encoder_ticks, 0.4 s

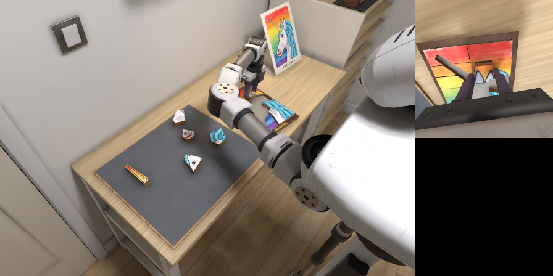R joints 4 94 94 73 85 88 -76, 713 -402 51, 0 0 -100, -2 -100 0, 43. Torso joints 531. Base. Camera 188 458 842, 45 -49 -74, -74 -67 0
2092,3121,3114,2878,3010,3046,1187,43,531,0,0,2048

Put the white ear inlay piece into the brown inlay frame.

2097,3120,3119,2874,3012,3049,1187,33,531,0,0,2048
